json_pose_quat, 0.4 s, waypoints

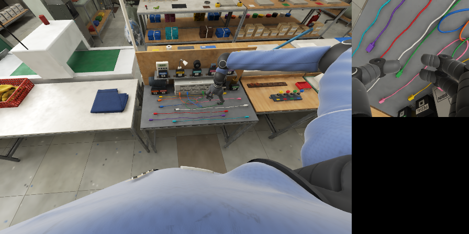R 731 -364 108, 3 -11 -99, 77 64 -5, 33, tips 0 -28 159, 15 27 160, -15 27 160. Base. Camera 126 -12 878, 52 -3 -85, -6 -100 0
{"arm": {"position": [0.731, -0.364, 0.108], "rotation": [0.036, 0.423, 0.904, -0.045], "gripper": 0.033, "thumb": [0.000, -0.028, 0.159], "index": [0.015, 0.027, 0.160], "middle": [-0.015, 0.027, 0.160]}, "base": [0.000, 0.000, 0.000]}

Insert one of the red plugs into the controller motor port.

{"arm": {"position": [0.690, -0.466, 0.063], "rotation": [0.012, 0.602, 0.795, -0.070]}}
